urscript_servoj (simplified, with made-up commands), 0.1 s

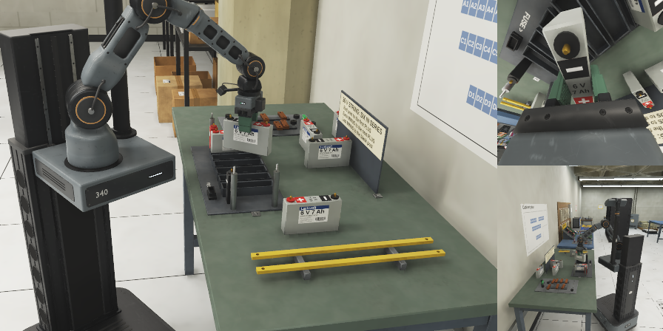R joints -67 28 101 0 51 -136, 240 427 172, 0 0 -100, -39 92 0, 34. Torso joints 579. Base. Camera 1299 -633 739, -64 64 -42, 70 72 4
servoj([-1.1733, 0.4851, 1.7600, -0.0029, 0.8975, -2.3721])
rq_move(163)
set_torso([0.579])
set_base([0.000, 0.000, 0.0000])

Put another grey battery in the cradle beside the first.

servoj([-1.2597, 0.5119, 1.7704, -0.0032, 0.8594, -2.5603])
rq_move(254)
set_base([0.000, 0.000, -0.0002])
